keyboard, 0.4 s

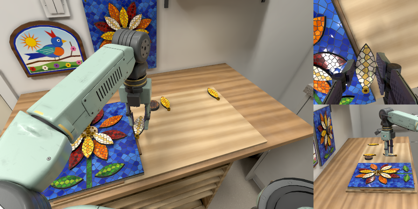R -55 392 380, 1 100 -1, 100 -1 -6, 36. Base. Camera 485, 0 65 76, 100 -1 0

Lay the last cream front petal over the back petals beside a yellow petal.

> a84 w37 e14 x6
